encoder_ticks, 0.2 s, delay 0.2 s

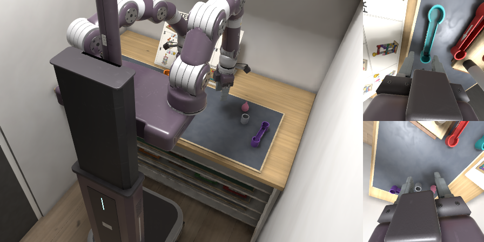R joints 3 30 45 89 1 17 -133, 409 -204 163, -1 1 -100, 77 64 -1, 56. L joints -15 73 22 43 0 42 -66, 556 54 85, 0 0 -100, -99 -15 0, 48. Torso joints 849. Base. Camera -679 -491 1111, 64 27 -72, 45 -89 6
2077,2387,2559,3063,2057,2238,533,56,1874,2884,2294,2540,2046,2524,1299,48,849,0,0,2048

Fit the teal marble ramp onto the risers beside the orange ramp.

2209,2541,2530,2926,2046,2245,604,56,1838,2938,2261,2495,2049,2548,1332,48,849,0,0,2048
